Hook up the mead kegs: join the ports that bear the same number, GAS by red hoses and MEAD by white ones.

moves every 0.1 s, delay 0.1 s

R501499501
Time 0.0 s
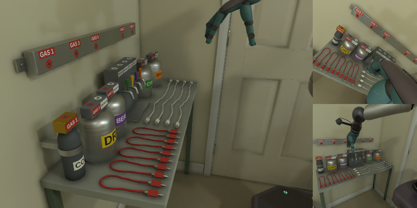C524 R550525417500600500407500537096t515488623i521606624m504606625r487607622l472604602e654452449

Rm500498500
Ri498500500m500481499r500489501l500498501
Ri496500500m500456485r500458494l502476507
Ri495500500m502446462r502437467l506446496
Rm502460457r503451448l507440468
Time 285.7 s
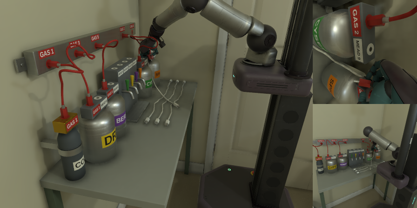C524 R493577591524572565406535496018t517524606i517570607m506544574r490540566l478539560e535498484

hold
hold
hold
Rt501505500i501495501
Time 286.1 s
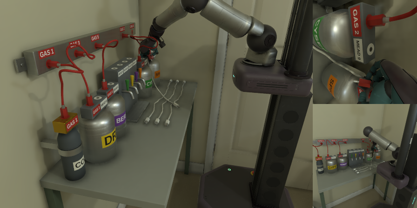C524 R493577591524572565406535496018t517524606i517569607m506544574r490540566l478539560e535498484

hold
Ri499500500
Rt500502500i499503500
hold
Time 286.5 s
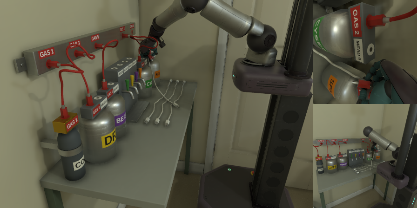C524 R493577591524572565406535496012t518529606i517567608m506544574r490540566l478539560e535498484

Rt500502500i500501500
Rt500503500
hold
Rt500502500
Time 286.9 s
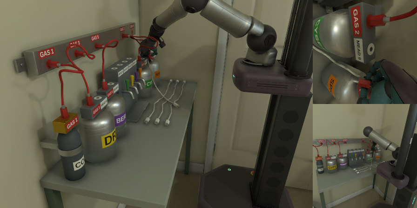C524 R493577591524572565406535496010t518531607i517568607m506544574r490540566l478539560e535498484

hold
Rt500501500
Rt500501500
Rt500498499i500498500
Rt500502498i500495499m500500498r500500498l501500498
Rt501506496i502491497m500500497r500500497l501500497
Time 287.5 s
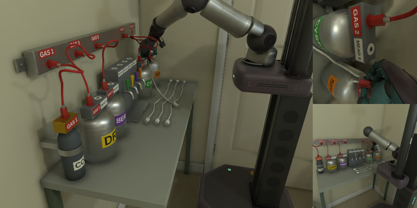C524 R493577591524572565406535496008t518532606i517567607m506544574r490540566l479539560e535498484

Rt501509496i502490496m500500497r500500497
R502500501t501508497m500500497r500500497l501500497
Ri501492497m500500497r500500497
Rt501508497m500500497r500500497l500500498
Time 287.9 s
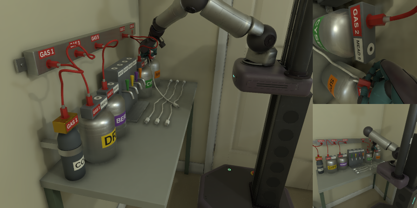C524 R493577591524572565406535496003t518535605i518562605m506544570r490540562l479539556e535498484

Rt500508496m500500497r500500497l500500498
Ri501492498m500500497l500500498
Rm500500497r500501497l500501498
Rt500509496m500500497
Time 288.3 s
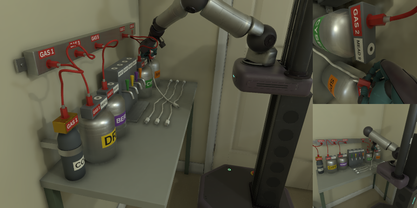C524 R493577591524572565406535496002t518536605i518562606m506544566r491540559l479539553e535498484

hold
Rt501509495i502491496m500501498r499501499l500501499
R502499501
R504496500
